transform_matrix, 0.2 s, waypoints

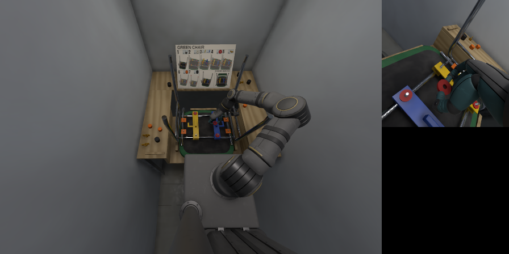R 410 2 195, -18 -10 -98, -21 98 -6, 12, tips 14 21 91, 15 55 91, 5 37 54. Base. Head 0 62. Camera 4 158 913, 47 0 -88, 0 -100 0
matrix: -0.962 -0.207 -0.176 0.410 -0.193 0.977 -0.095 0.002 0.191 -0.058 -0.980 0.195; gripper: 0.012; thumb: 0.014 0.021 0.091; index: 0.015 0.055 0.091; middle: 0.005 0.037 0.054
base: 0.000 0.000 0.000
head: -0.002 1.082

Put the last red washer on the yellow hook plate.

matrix: -0.793 -0.591 -0.148 0.368 -0.583 0.806 -0.101 0.120 0.178 0.006 -0.984 0.131; gripper: 0.000; thumb: 0.014 0.024 0.089; index: 0.015 0.050 0.090
head: -0.006 1.082
